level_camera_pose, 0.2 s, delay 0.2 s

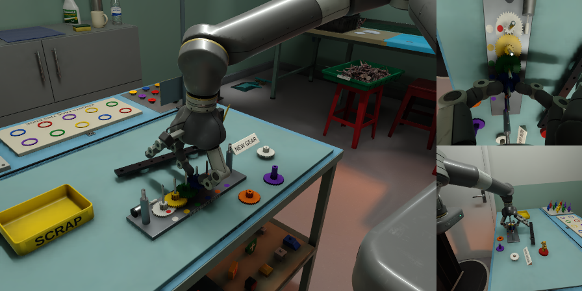R -38 435 633, -6 100 6, -73 -8 68, 21, tips 0 -23 157, 30 125 156, 0 21 161, -30 125 157. Base. Camera 493, 1 49 87, 100 -3 0
R491609408494600506427492568021t500500500i500500500m500500500r500500500 B500500500

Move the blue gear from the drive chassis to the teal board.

R491609408494600505426492567008t500506501i500501500m500493500
